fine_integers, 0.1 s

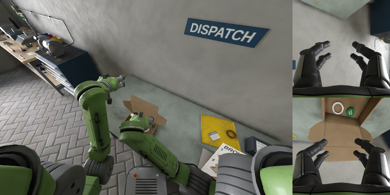R 383 21 291, 62 -11 -78, 24 97 6, 69, tips 19 -42 146, 18 42 147, -18 43 146, -18 -43 147. L 536 176 457, 88 0 -47, 0 100 0, 54, tips 18 35 147, 18 -35 147, -18 -35 147, -18 35 147. Base. Head 0 50. Camera 108 1 812, 64 0 -77, 0 -100 0
38265,2124,29094,3225,24455,-344,6872,1877,-4237,14630,1842,4235,14688,-1842,4252,14635,-1842,-4252,14680,53577,17577,45730,29,20609,3,5390,1849,3505,14653,1842,-3485,14659,-1842,-3497,14669,-1842,3504,14668,0,0,0,-3,8722

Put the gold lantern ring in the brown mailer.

40586,-793,33601,2353,23519,-358,6817,1877,-4239,14629,1842,4248,14686,-1842,4220,14634,-1842,-4221,14678,53597,17588,45710,28,20611,12,5429,1848,3526,14656,1842,-3479,14680,-1842,-3528,14673,-1842,3567,14674,-6,1,0,3,8722
